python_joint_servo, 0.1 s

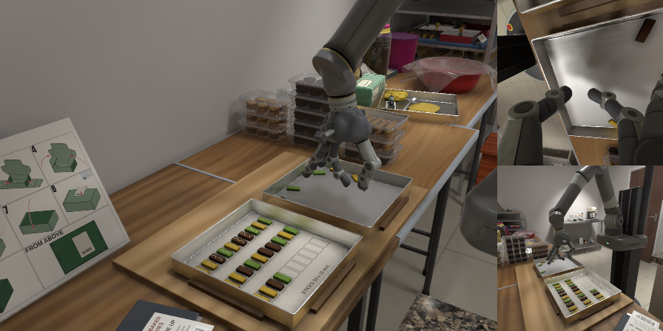R joints -23 25 -22 122 -7 55 -13, 450 14 100, -20 -7 -98, 98 -10 -20, 25, tips 0 -26 176, 30 121 160, 0 23 178, -30 124 157. Torso joints 666. Camera -60 897 608, 63 -65 -43, -72 -69 -1
arm.servo_j([-0.404, 0.436, -0.377, 2.124, -0.126, 0.961, -0.220])
arm.gripper.move(0.025)
arm.move_thumb(0.000, -0.026, 0.176)
arm.move_index(0.030, 0.121, 0.160)
arm.move_middle(0.000, 0.023, 0.178)
arm.move_ring(-0.030, 0.124, 0.157)
torso.move(0.666)

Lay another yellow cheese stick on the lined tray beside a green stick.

arm.servo_j([-0.290, 0.492, -0.415, 2.056, -0.166, 1.026, -0.317])
arm.gripper.move(0.026)
arm.move_index(0.030, 0.124, 0.157)
